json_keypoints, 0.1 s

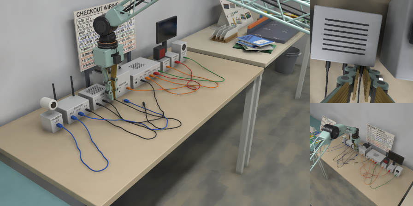R 1024 259 851, -1 0 -100, 2 -100 0, 9. Base. Camera -14 1279 1567, 54 -70 -47, -80 -60 -1
{"arm": {"points": [1024.6, 259.0, 970.9, 1023.4, 273.5, 850.9, 1023.9, 244.4, 850.9]}, "base": [0.0, 0.0, 0.000]}

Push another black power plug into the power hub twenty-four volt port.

{"arm": {"points": [1035.1, 258.7, 969.9, 1034.9, 268.8, 849.9, 1035.2, 248.8, 849.9]}, "base": [-0.1, 0.0, 0.000]}
